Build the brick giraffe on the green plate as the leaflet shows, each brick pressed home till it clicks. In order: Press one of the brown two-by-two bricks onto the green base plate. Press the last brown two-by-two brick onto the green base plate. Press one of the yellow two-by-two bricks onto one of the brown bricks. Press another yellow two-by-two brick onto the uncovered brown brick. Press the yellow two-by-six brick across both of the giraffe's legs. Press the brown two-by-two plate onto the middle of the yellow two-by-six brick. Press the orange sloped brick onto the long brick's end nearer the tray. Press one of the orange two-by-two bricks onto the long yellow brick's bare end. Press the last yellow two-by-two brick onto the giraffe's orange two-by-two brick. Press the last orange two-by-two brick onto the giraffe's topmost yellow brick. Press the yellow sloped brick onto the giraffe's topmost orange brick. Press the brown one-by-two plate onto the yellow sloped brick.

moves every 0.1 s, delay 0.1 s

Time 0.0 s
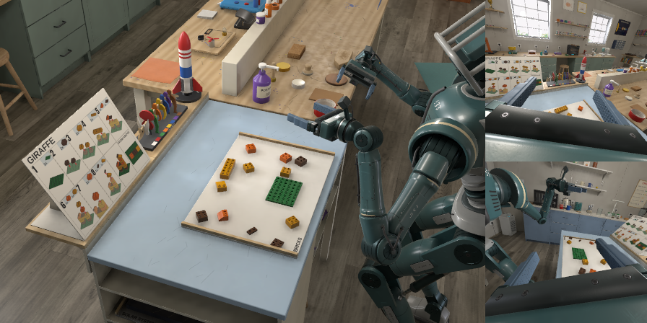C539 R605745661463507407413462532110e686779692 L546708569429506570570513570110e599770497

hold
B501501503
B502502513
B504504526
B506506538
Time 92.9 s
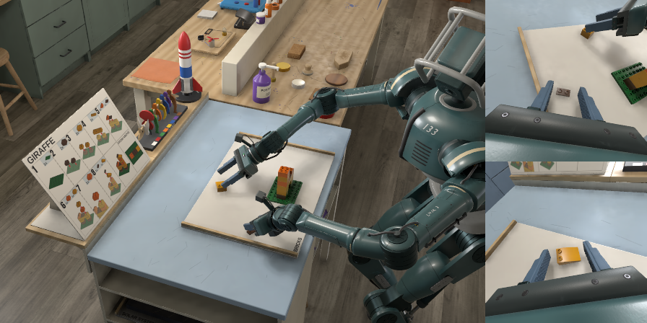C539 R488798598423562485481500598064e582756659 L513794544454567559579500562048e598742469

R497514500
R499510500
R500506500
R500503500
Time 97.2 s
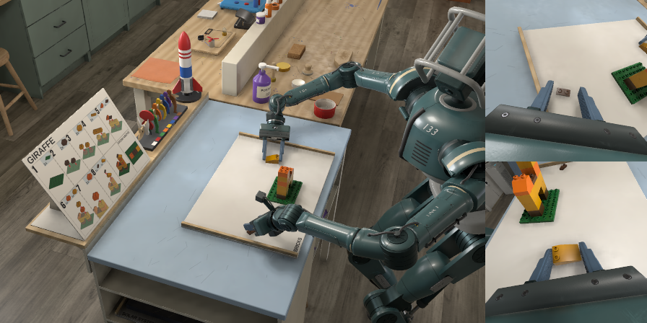C539 R535804633491561421401500512054e609748694 L513794544454567559579500562048e598742469

hold
R500499501
R500493503
R501487505500501500500
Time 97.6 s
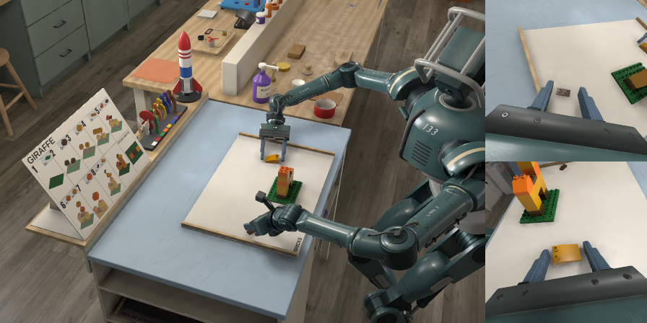C539 R535804633491561421401500512064e609748694 L513794544454567559579500562048e598742469

R502482506500505500500
R503482505501510500484
R502488502502514500500
R501495499502517500500
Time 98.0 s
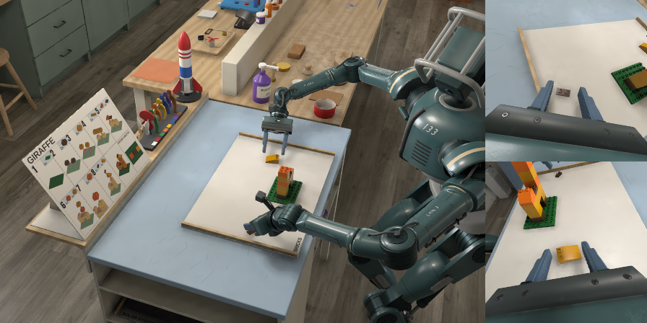C539 R536797635483562424402500522053e613744698 L513794544454567559579500562048e598742469

R500499499501519499500
R500499499501519499500
R500499499502519499500
R500499499502519499500
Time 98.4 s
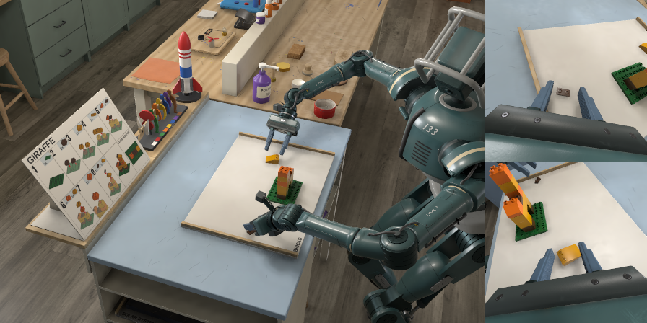C539 R536796635464564432412500547048e620740702 L513794544454567559579500562048e598742469

R500499499501519499500
R500499500501519499500
R500499499501519499500
R500499499501519499500
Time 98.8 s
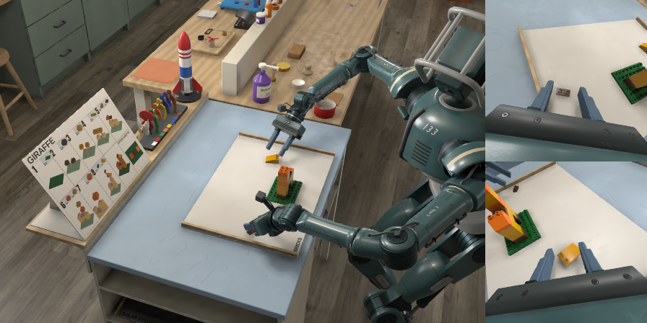C539 R536796634449567446427500569048e623737703 L513794544454567559579500562048e598742469

R501500499501519498500
R501500500501520498500
R500500501501520498500
R500499501500520499500e493503497
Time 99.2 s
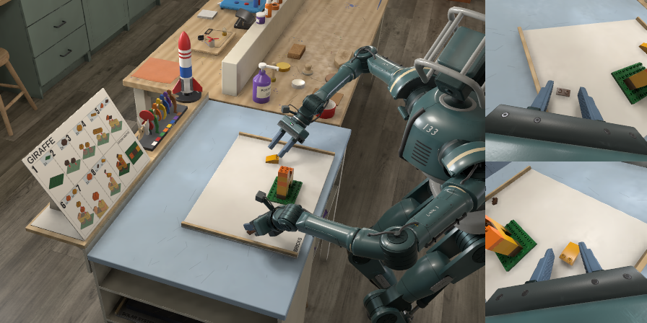C539 R537795634438569463449500586048e624737703 L513794544454567559579500562048e598742469

R501499501500519499500
R501499500500520498500
R502500500500520498500
R502501500500519498500
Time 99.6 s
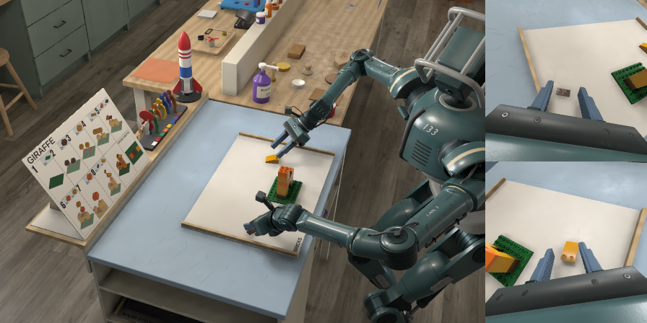C539 R537795634431570482475500597048e620739702 L513794544454567559579500562048e598742469

R502502501500518498500
R501502501500518498500
R500503501500515499500
R500503501500512499500
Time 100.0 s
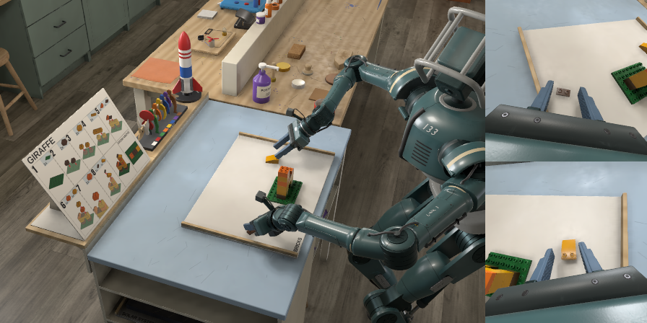C539 R538796634431572500500500600048e614744698 L513794544454567559579500562048e598742469

R500503502501509499500
R500502501500506499500
hold
R500500500500501500500
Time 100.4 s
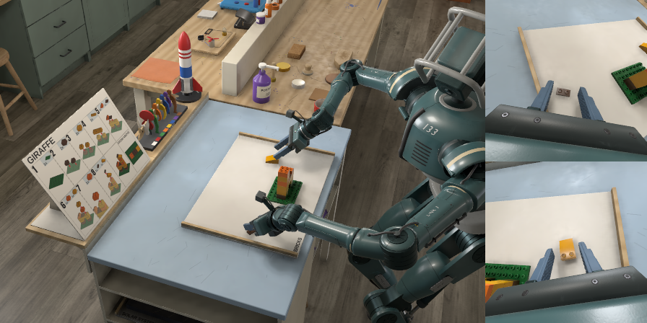C539 R538797635432573508512500599048e611747695 L513794544454567559579500562048e598742469

hold
hold
R497505500500500499500
R495509500
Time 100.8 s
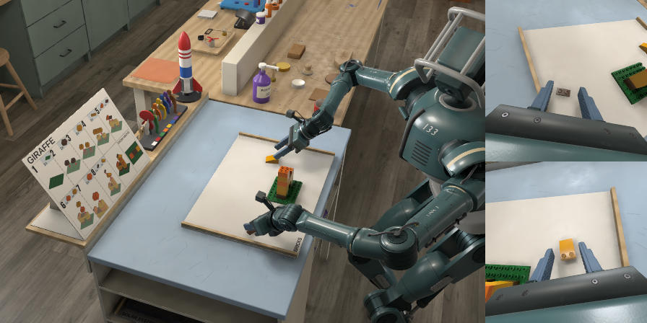C539 R538797635432573508512500599048e610747695 L513794544454567559579500562048e598742469

R494513500500499499500
R495513501500499499500
R497511501
R499508500
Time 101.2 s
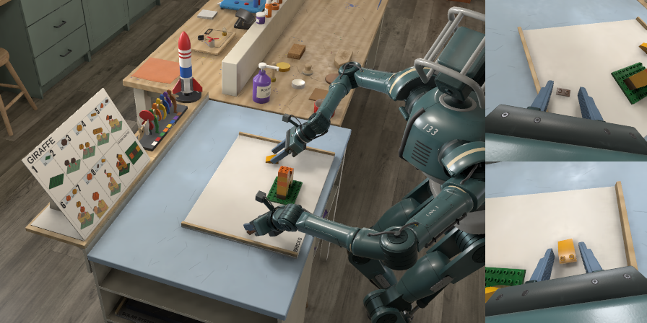C539 R535802635433574508512500599048e609749694 L513794544454567559579500562048e598742469

R500504500
R500502500
hold
hold
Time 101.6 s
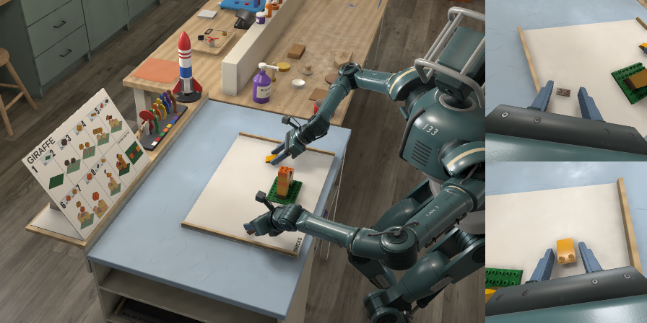C539 R535804635433574508512500599048e609749694 L513794544454567559579500562048e598742469

R500500500500500500460
R500500500500500500460
R500500500500500500460
R500500500500500500465
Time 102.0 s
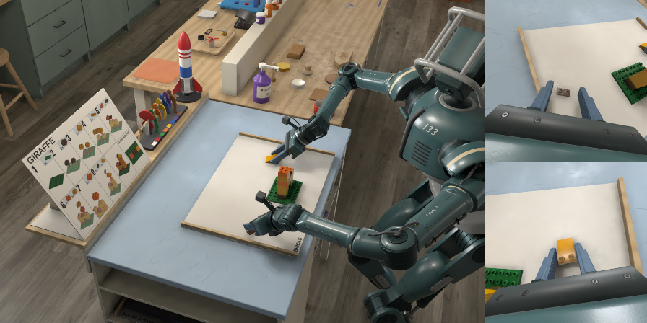C539 R535804635433574508512500599031e609749694 L513794544454567559579500562048e598742469

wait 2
R500499500
R500492499
R500484497500499500500
R501480493500494500500
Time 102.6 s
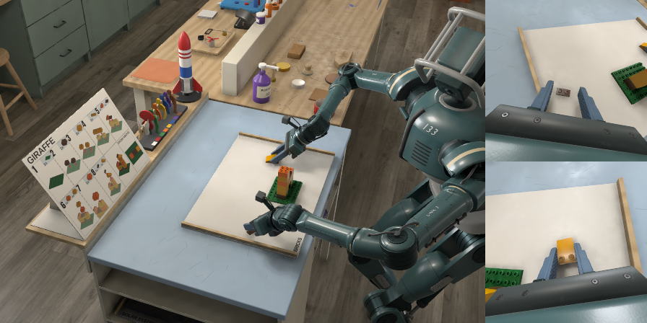C539 R535803635433574508512500599031e609749694 L513794544454567559579500562048e598742469

R502480489500488500500
R502480486500484500500
R502481483500481500500
R503483481500480500500
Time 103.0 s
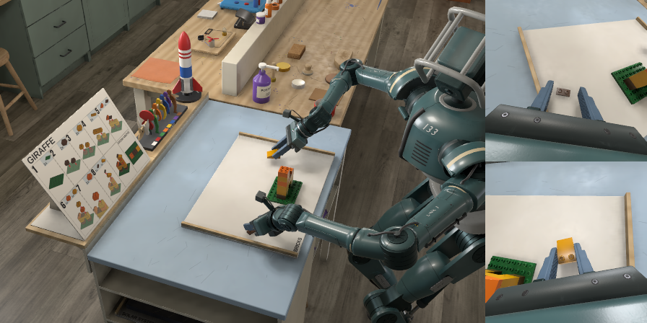C539 R536794631433574498497500600031e610745696 L513794544454567559579500562048e598742469

R504485480500480500500e502488504
R504485480500481500500
R504485481500481500500
R505486481500481500500
